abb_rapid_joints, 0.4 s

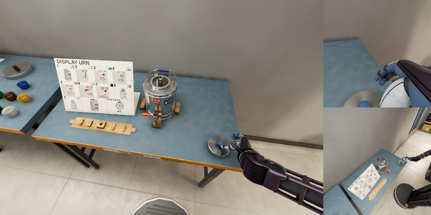R joints 30 69 -75 124 -7 -59 144, 432 -236 107, 42 42 -80, 71 -71 0, 59, tips 13 3 104, 20 75 105, 5 75 105, -8 33 55, -18 33 50. Torso joints 760. Base. Camera 125 9 675, 62 10 -78, 15 -99 0
MoveAbsJ [30.1,68.9,-74.7,123.5,-7.1,-58.7,143.9], vmax, fine, tool0;
g_MoveTo 59.4;
Set_thumb [12.7,3.2,104.2];
Set_index [19.8,75.2,104.9];
Set_middle [5.1,75.2,105.0];
Set_ring [-8.2,33.4,55.3];
Set_little [-17.9,32.8,49.9];
Set_torso [760.2];
Set_base [0.0,0.0,0.0];

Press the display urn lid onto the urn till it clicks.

MoveAbsJ [29.1,68.3,-74.9,122.3,-8.5,-58.0,144.7], vmax, fine, tool0;
g_MoveTo 59.6;
Set_thumb [12.6,3.0,104.2];
Set_index [19.8,74.8,104.7];
Set_middle [5.1,75.0,105.0];
Set_ring [-8.3,33.4,55.4];
Set_little [-17.6,33.1,49.1];
Set_base [-0.1,0.0,0.0];
